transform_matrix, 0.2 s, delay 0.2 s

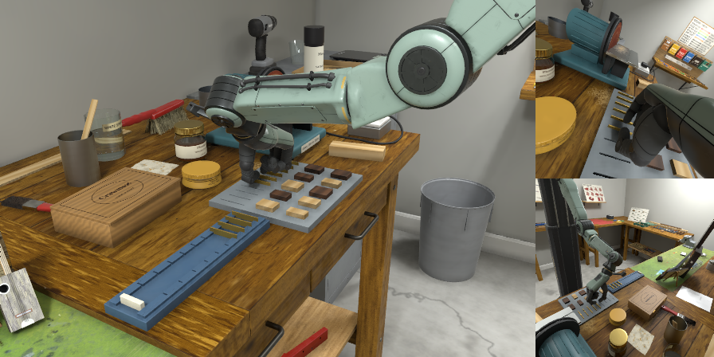R 720 -144 27, 19 -13 -97, -10 -99 11, 2, tips 22 41 129, 24 72 131, 8 53 89, -13 49 79. Base. Camera 151 649 463, 52 -75 -41, -83 -56 -2
matrix: 0.977 -0.101 0.189 0.720 -0.078 -0.989 -0.125 -0.144 0.200 0.107 -0.974 0.027; gripper: 0.002; thumb: 0.022 0.041 0.129; index: 0.024 0.072 0.131; middle: 0.008 0.053 0.089; ring: -0.013 0.049 0.079
base: 0.000 0.000 0.000

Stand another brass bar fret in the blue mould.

matrix: 0.976 -0.101 0.191 0.720 -0.078 -0.989 -0.128 -0.143 0.202 0.110 -0.973 0.022; index: 0.024 0.072 0.130; middle: 0.008 0.052 0.090
